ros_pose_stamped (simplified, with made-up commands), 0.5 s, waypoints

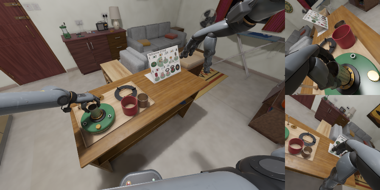R 439 -244 486, 0 0 -100, 97 25 0, 96, tips 17 -13 122, 29 106 123, 6 107 125, -18 107 121. L 523 260 159, -1 0 -100, -67 75 0, 48, tips 17 -12 124, 26 -76 125, 6 -78 124, -13 -42 56. Camera 129 -9 659, 68 -8 -73, -12 -99 0
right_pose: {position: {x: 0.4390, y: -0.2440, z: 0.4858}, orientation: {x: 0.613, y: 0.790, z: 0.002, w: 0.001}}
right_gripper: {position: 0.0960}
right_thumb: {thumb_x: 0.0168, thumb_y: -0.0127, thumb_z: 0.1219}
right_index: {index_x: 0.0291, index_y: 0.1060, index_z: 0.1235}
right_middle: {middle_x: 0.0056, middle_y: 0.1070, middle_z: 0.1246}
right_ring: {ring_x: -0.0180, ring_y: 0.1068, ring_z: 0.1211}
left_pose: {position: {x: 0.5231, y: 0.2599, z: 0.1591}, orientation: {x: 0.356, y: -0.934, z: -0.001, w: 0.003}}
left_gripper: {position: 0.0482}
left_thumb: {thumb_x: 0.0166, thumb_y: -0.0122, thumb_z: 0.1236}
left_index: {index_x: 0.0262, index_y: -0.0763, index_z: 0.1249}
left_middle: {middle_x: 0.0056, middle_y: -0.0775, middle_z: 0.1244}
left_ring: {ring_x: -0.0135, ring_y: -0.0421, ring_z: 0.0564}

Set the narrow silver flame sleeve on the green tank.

right_pose: {position: {x: 0.4391, y: -0.2442, z: 0.4856}, orientation: {x: 0.613, y: 0.790, z: 0.002, w: 0.001}}
left_pose: {position: {x: 0.5235, y: 0.2598, z: 0.1458}, orientation: {x: 0.356, y: -0.934, z: -0.001, w: 0.002}}
left_gripper: {position: 0.0338}
left_thumb: {thumb_x: 0.0177, thumb_y: -0.0282, thumb_z: 0.1216}
left_index: {index_x: 0.0253, index_y: -0.0671, index_z: 0.1236}
left_middle: {middle_x: 0.0056, middle_y: -0.0691, middle_z: 0.1225}
left_ring: {ring_x: -0.0133, ring_y: -0.0417, ring_z: 0.0571}
